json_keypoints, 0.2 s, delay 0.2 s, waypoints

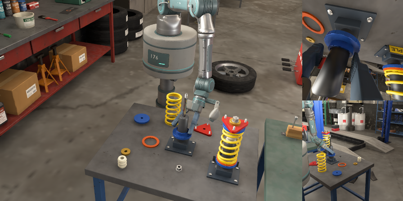R 555 383 115, 68 1 -73, -3 100 -1, 74. Base. Camera 1631 729 972, -76 -39 -53, -48 88 3
{"arm": {"points": [473.3, 381.9, 202.4, 556.6, 336.3, 115.3, 554.2, 430.3, 114.5]}, "base": [0.0, 0.0, 0.000]}

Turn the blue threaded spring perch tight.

{"arm": {"points": [469.5, 335.4, 203.3, 563.2, 341.4, 115.0, 511.1, 419.7, 115.1]}, "base": [0.1, -0.9, 0.000]}
